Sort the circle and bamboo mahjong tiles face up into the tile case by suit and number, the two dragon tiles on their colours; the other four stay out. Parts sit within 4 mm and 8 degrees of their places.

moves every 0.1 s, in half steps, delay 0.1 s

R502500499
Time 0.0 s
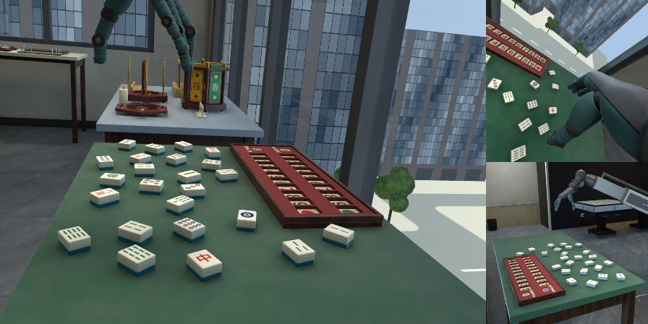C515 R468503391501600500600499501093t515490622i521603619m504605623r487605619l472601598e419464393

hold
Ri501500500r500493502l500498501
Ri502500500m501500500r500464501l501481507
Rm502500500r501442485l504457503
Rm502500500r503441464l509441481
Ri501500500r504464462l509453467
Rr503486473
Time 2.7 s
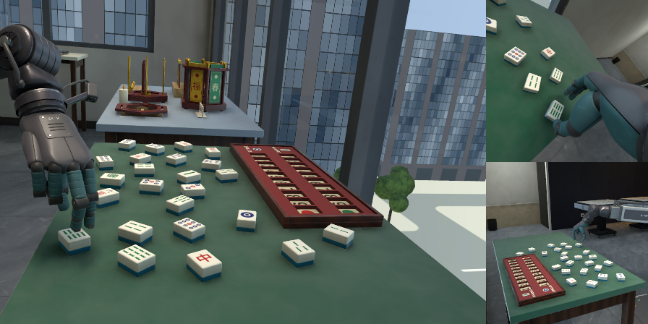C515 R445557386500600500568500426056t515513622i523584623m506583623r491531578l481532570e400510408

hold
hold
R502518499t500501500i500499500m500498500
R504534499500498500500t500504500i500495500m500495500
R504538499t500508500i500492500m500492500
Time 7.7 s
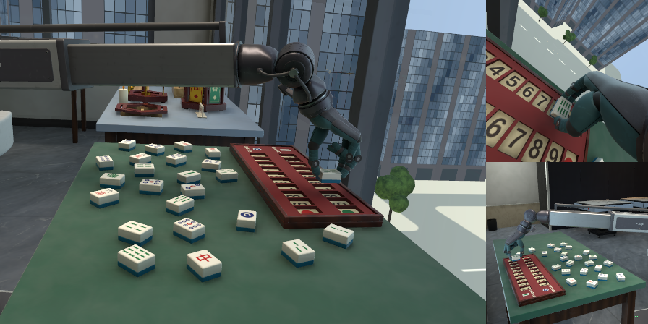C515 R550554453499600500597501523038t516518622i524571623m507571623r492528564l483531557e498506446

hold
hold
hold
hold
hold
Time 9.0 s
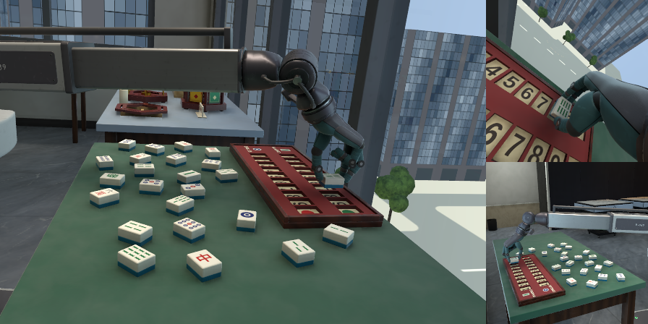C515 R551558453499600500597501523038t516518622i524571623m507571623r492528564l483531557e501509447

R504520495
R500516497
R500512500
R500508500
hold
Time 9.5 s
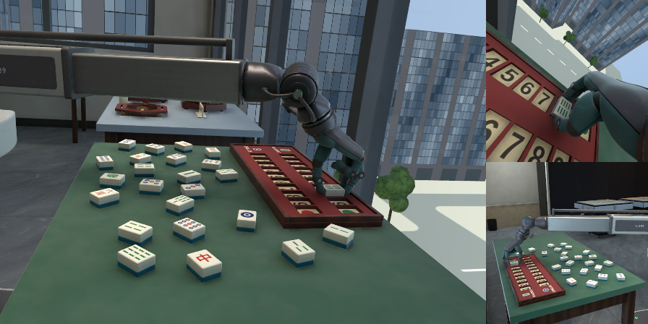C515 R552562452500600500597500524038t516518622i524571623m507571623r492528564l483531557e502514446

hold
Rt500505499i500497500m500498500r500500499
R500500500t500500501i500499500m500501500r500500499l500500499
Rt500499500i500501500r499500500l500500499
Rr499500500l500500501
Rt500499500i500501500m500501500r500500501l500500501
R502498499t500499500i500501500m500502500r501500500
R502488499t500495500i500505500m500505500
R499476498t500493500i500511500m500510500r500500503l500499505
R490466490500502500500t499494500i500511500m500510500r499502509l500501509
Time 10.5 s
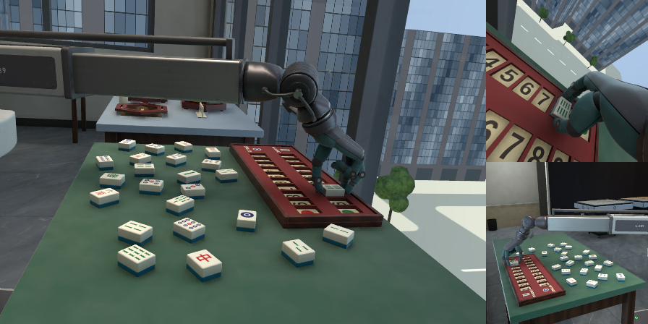C515 R552561452500600500597500524045t516514622i524574623m507574623r493528565l483531557e502513446

R480462480500506500500t499498500l500501507
R464466467500512500500t499501500r499501504
R451472452500516500500r499501503l500500505
R437482440500520500500i500499499r500501503l500500505
R429492434500522500500r500501503
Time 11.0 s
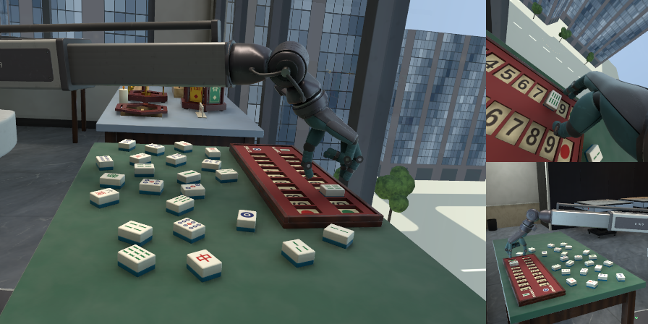C515 R545553445500600500599500516059t515510622i524585623m507584623r491530574l482531565e494506442

R424496427500524500500t500501500r500501502l500501502
R424498427501524502500l500501502
R425500429500524503500
R426500426498524501500
R425500429498524501500l500501501
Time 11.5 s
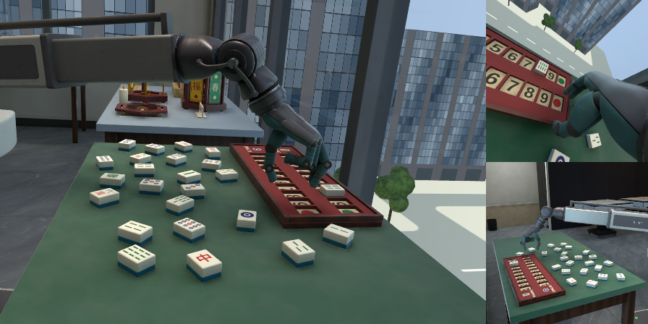C515 R525552427500600501600500495058t515511622i524584622m507584623r491532578l482532570e474505432

R425500429498522501500
R425502429500522500500
R425502429500524500500
R425500429500524503500
R425500429500524503500
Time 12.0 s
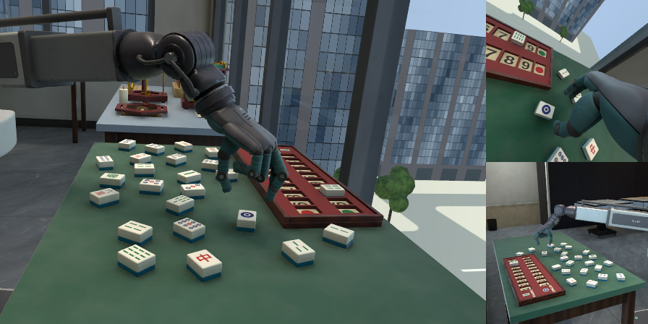C515 R505552408501600501596499473058t515511622i524584622m507584623r491532578l482532570e454505422

R425500429498524501500
R425500429498524501500
R427504428498524501500
R428510429500522500500
R434516437500520500500
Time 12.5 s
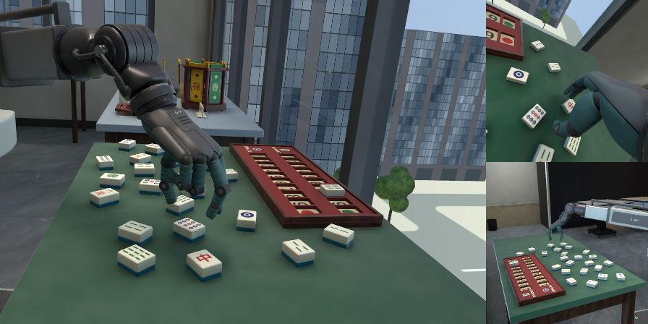C515 R484552389501600500588500453058t515511622i524584622m507584623r491532578l482532570e437506412

R444518447500518503500
R460518460500514503500
R472512473498510501500
R487506487
hold
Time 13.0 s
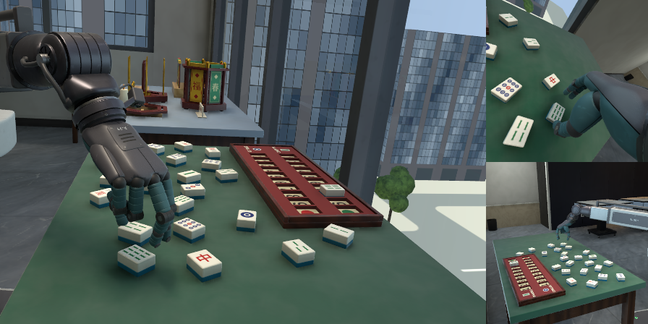C515 R471556376500600501580500440058t515511622i524584622m507584623r491532578l482532570e426509405

hold
hold
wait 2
R504500502
hold
hold
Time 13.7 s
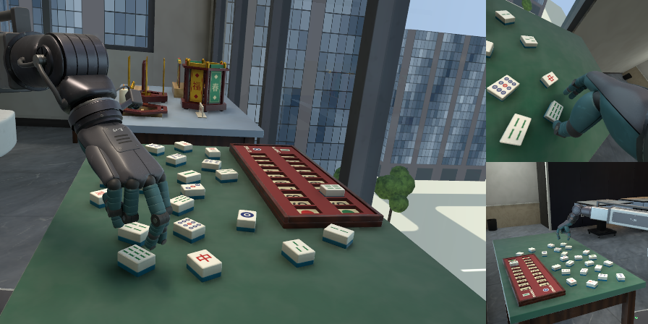C515 R470556375500600500580500440058t515511622i524584622m507584623r491532578l482532570e426509404

hold
R501520502t500504499i500494500m500497500
R501538502500498500500t500507499i500490500m500493500
R501542502t500510500i500493500m500490500
R501534502t500509500i500495500m500490500
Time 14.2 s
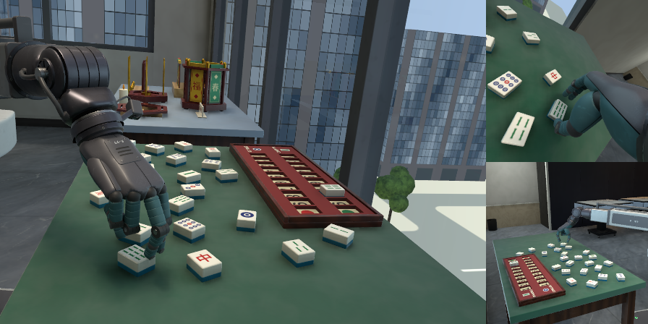C515 R470561376500600500581500441047t515516621i524576623m507579623r491532578l482532570e426512405

R501522502i500497500m500495500
R500514500t500493500m499500500
Rt500499499i499499500m499496499r500499499l501500500
Rt501509498i499497500m500493498r500499496l501499497
Rt502517496i499492499m500490497l502499496
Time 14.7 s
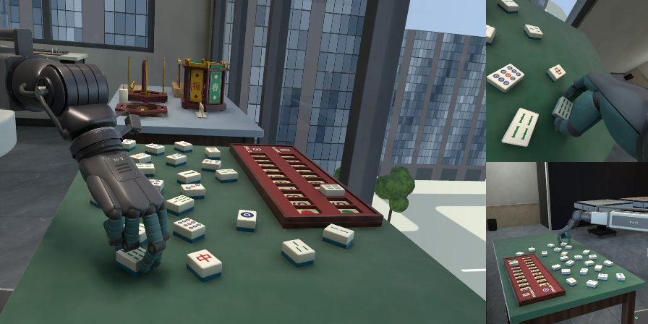C515 R470565376500600500581500441040t515518622i524574623m506573623r491531578l482532570e426517405

Rt501515497r500499496l502499496
R503498500t501515497i499491499m500489498r500499496l502499496
R503488500t500513498i499493499m500490498r500499496l501499496
R504476502t500512498m500492498r500499496l501499496
R512458509500496500500t500511498i500495500r500499496l501500496
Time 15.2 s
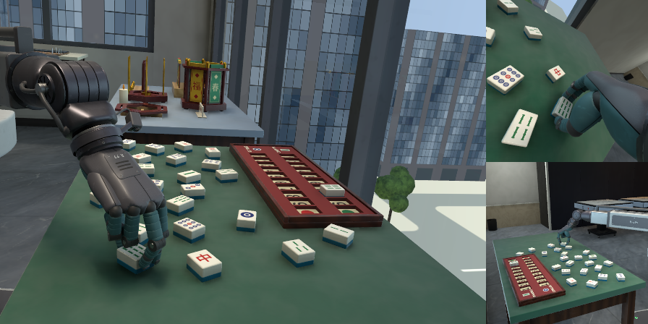C515 R470564376500600500581500441038t515519622i523571623m507571623r492530572l484530563e426516405

R525446519500492500500t500511498i500496500m499493498r500499496
R543450533500488500500t500510498m499494498r500499496l500500498
R558462546501484502500r500499496l500500498
R572476558500480500500i500497499r500500496
R584488567500476500500r500500496l500501499
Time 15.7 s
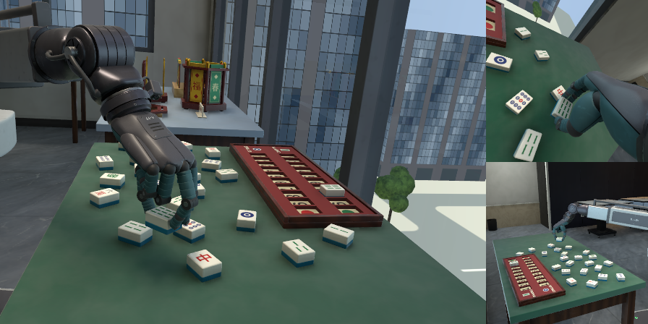C515 R480552384500600500586500449038t515518622i524572623m506571623r492528567l483530558e433506408

R588496569502474499500
R588498569502474499500
R589500570502474499500r500500498
R589502570500474500500
R588502569500474500500
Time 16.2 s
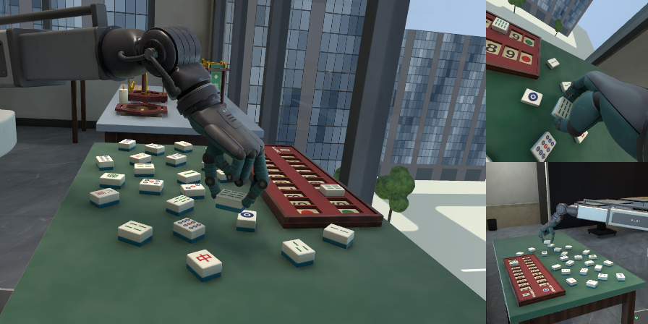C515 R503551402500600500596500471038t515518622i524572623m506571623r492528565l483531557e452505417

R588500569502474499500m500494499
R588500569502474499500
R588502569500474497500
R588502569500474497500
R587500567502474499500
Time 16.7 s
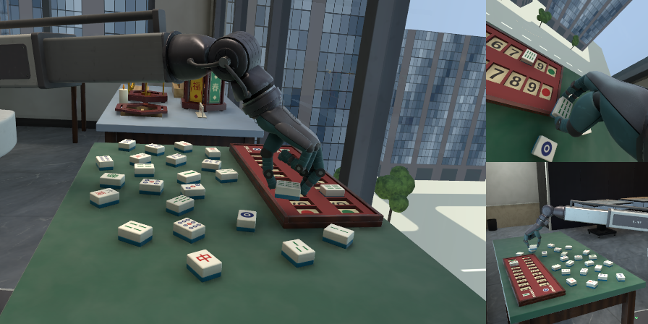C515 R527551420500600500600500494038t515519622i524572623m506571623r492528564l483531557e474505426

R588500569502474499500
R587504567502476499500
R577506562502478499500
R569506553502480499500
R549506538500484500500
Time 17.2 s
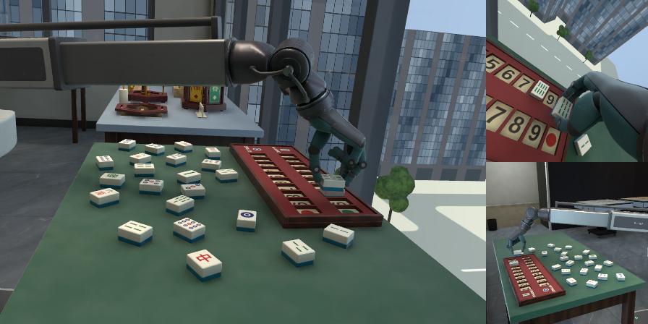C515 R547552436499600500599500514038t515519622i524572623m506571623r492528564l483531557e496505435

R531506524500490500500
R515502513
R505500504
hold
hold
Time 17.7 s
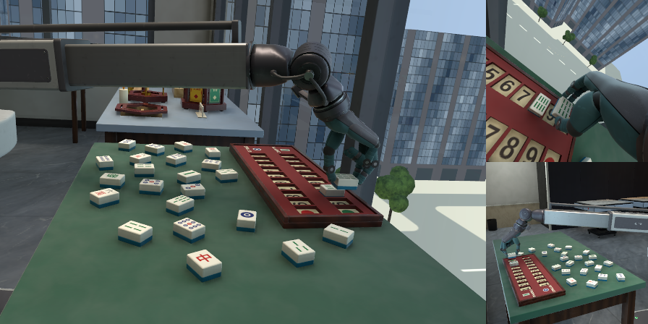C515 R555553443499600500597501522038t515519622i524572623m506571623r492528564l483531557e505506438

hold
hold
R499500498
R498500497
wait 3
R500514500
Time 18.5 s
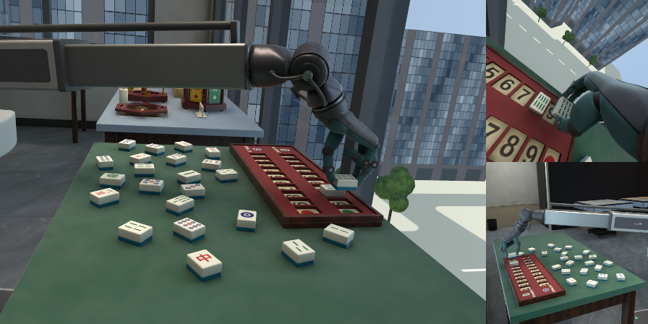C515 R554553442499600500597500522038t515519622i524572623m506571623r492528564l483531557e504506438

R497530500500498500500
R497534500
R497528500
R500522500
R500518500
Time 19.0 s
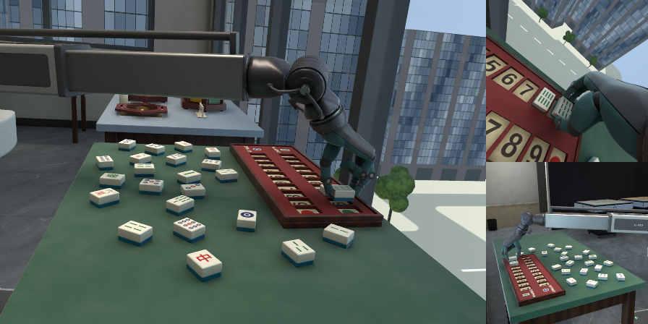C515 R554559442499600500597501523038t515519622i524572623m506571623r492528564l483531557e504511437

R500512500
R500508500
hold
hold
Rt500507499i499497500m500495498
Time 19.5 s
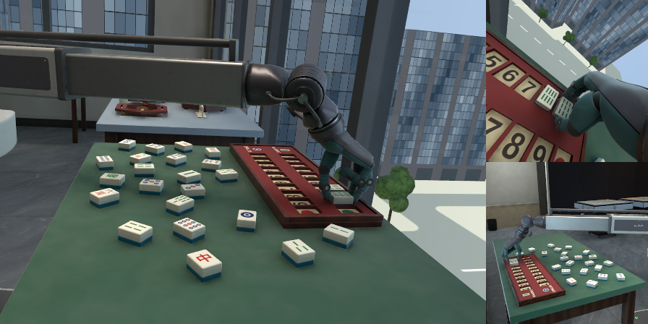C515 R554562442500600500597500523038t515518622i524572623m506571623r492528564l483531557e504514438

R500500497t500502500i500499500m500498500r500500499
Rt500499500i500501500m500501500r500500501l501500500
Rr499500500l500500499
R500500500t500499500i500501500m500501500r500500499l499500500
R500498500t500499500i500501500m500501500r500500499l500500501
R500488500t500497500i500503500m500503500l500500501
R499476498t500494500i500507500m500508500r500500503l500500502
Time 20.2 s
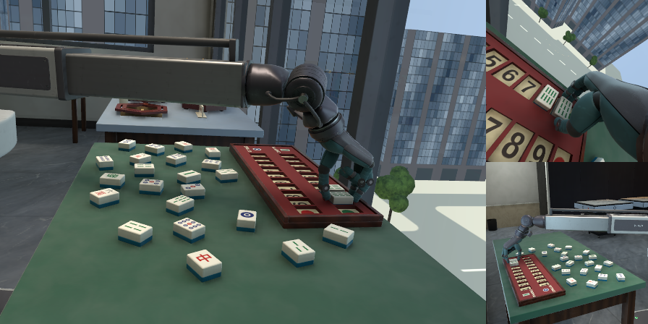C515 R554562442499600500597500523042t515517622i524574623m506573623r492528564l482531556e504514437

R490464493500502500500t500493500i500509500m500510499r500499505l500500508
R476460485500508500500t500496500r499502508l501499508
R458466474500516500500t500499500r499501506l500501505
R439474463500522500500t500501500m500501500l500501503
R424484453500528500500r500501503l500501502
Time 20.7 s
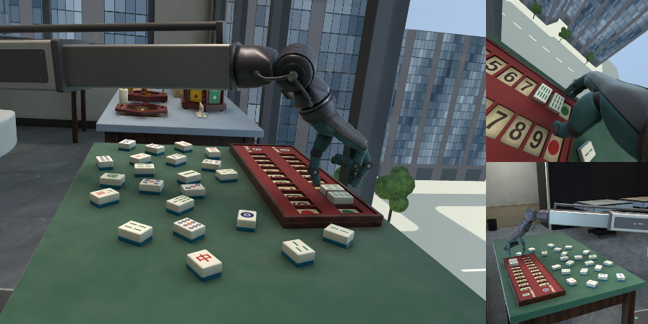C515 R547553438500600500599500515058t515510622i524583623m506584623r491529573l482531564e498507436

R413492446500532500500r500501503l500501502
R409496444500534500500i500501500r500501503l500501502
R407498445498534501500r500501503l500501505
R409500444498534501500
R409500444500534503500r500501501
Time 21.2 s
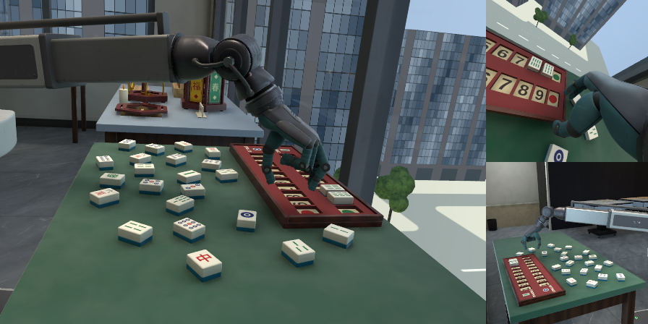C515 R523552424501600500599499486058t515511622i524584623m506584623r491531578l482532569e474505432

R408500442500536503500
R409502444498534501500
R408506442498534501500
R410510445500534503500
R418516449500532503500
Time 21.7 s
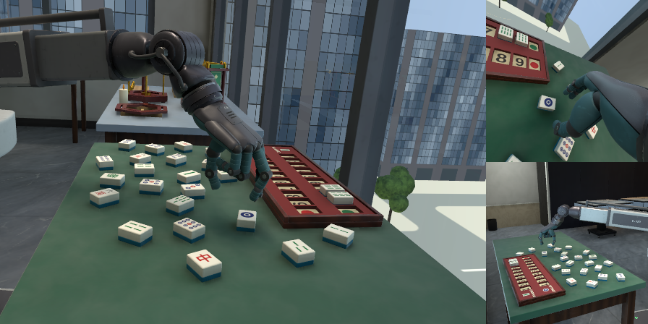C515 R499552409501600500590499456058t515511622i524584623m506584623r491532579l482532570e451506428

R429520456498526501500
R448518469498520501500
R467512477501514502500
R486506488
hold
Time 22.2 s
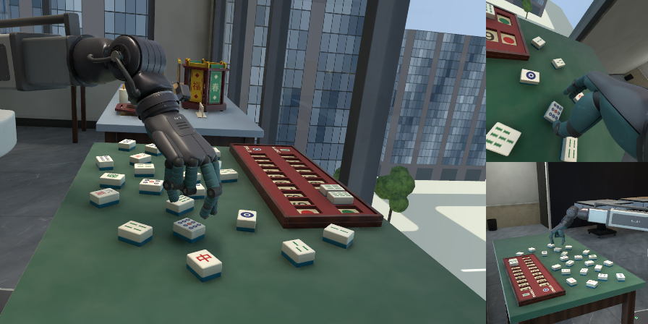C515 R484556400501600501579500439058t515511622i524584623m506584623r491532579l482532570e438509425

R501502502498500501500
R503500500
hold
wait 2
R501502502
hold
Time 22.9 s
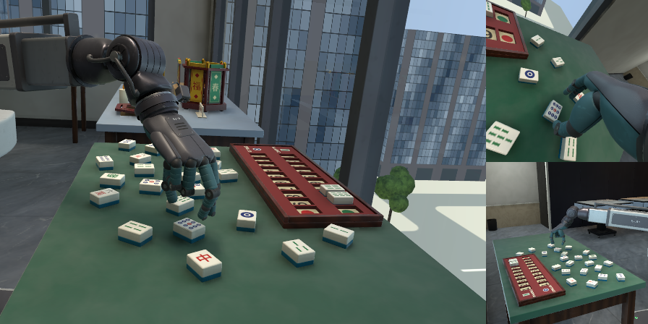C515 R484556400500600500579500439058t515511622i524584623m506584623r491532579l482532570e438509425

hold
R503500500
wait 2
R501520502t500503500i500495500m500497500
R502538503t500507500i500491500m500493500
R504540505t500510500i500489500m500490500
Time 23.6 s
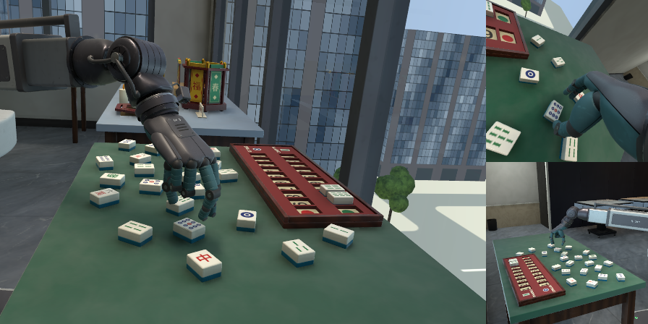C515 R484558401500600500579500439056t515512622i524583623m506583623r491532579l482532570e438510425

R502532503t500509500i500495500m500490500
R503522500t500506500i500496500m500495500
R503514500t500496500i500501500m500499500
Rt500501499i499497500m500497499r500499498l500500499
R500504500t501509497i499494499m500494498r500499496l501499497
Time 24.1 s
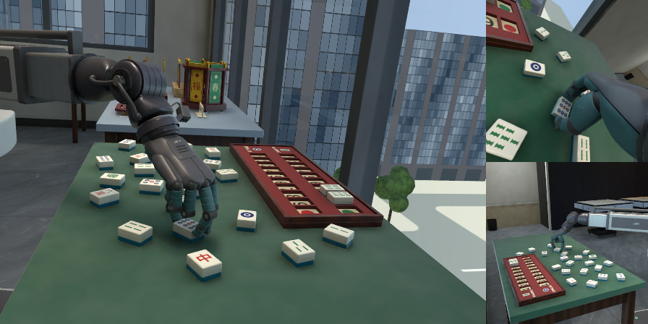C515 R485565401500600500579500439040t515519622i524574623m506574623r491532579l482532570e438517426

Rt502516496i499491499m500492498l501499496
Rt501514497r500499496l502499496
R502498499t501515497i499490499m499491498r500499496l502500496
R502488499t501513498i499491499r500499496l501500496
R504476502500498500500t501512498i499492499m500493499r500499496l501499496
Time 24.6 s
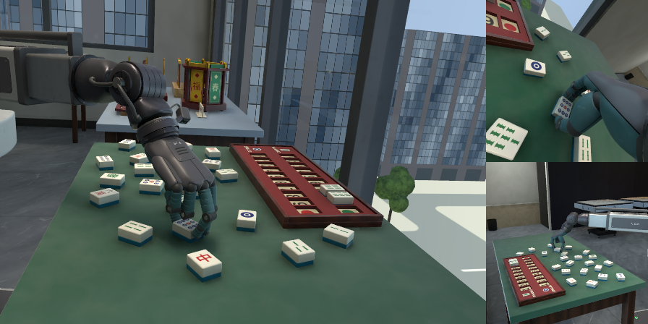C515 R484565401500600500579500439038t515520621i524572623m507572622r492530574l483531565e438517426

R513458510500492500500t501511498i500494499m500494499r500499496l500499496
R525448519500482500500m500495499r500499496l500500497
R544450532500472500500t501510498r500499496l500500498
R560464542500464500500i499495499m500495499r500499496l500500498
R577476554500462500500r500500496
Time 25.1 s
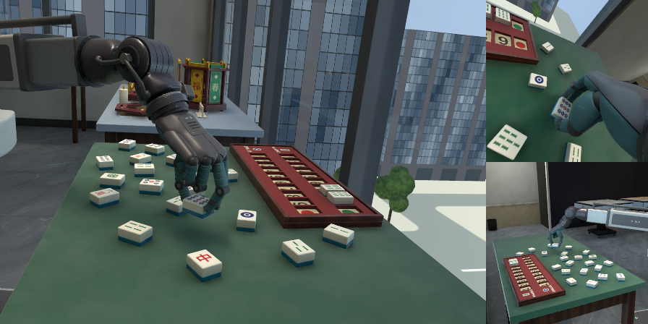C515 R490555405500600500586500449038t515518622i524571623m506571623r492528568l483531559e442508426

R587488564502462499500m500496499l500501499
R591496566502462499500
R595500568502460499500r500500497
R592504568502460499500t500510498
R590506565502462499500r500501498
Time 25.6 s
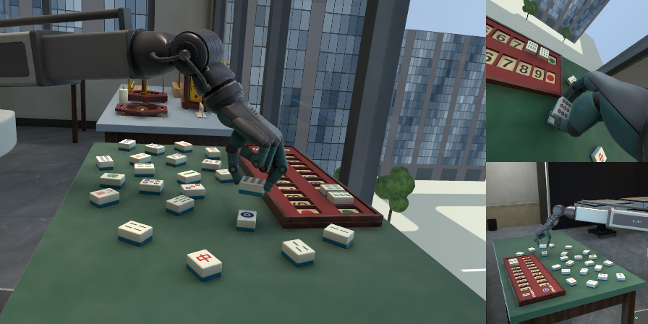C515 R512551421500600500598500482038t515518622i524571623m507571623r492528565l483531556e461505431

R583508560502462499500
R573508552502462499500
R553506540502466499500
R534504524502474499500
R516504511502486499500
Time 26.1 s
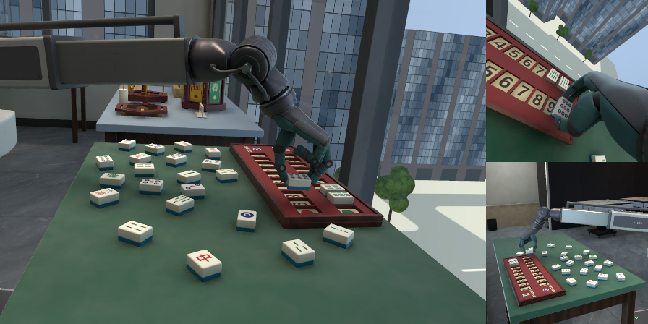C515 R532553436499600500599501516038t515518622i524571623m507571623r492529564l483531556e482506434

R505502504
hold
hold
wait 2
R499500498
hold
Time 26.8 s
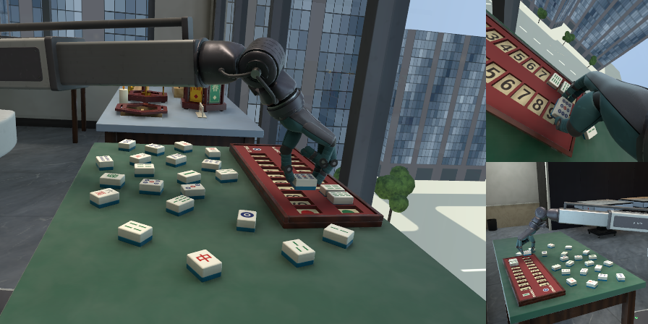C515 R534553437500600501597500523038t515518622i524571623m507571623r492529564l483531556e484506434

hold
R502500499
hold
R500502500
R500516500
R501530502
R501534502t502510498m499495498
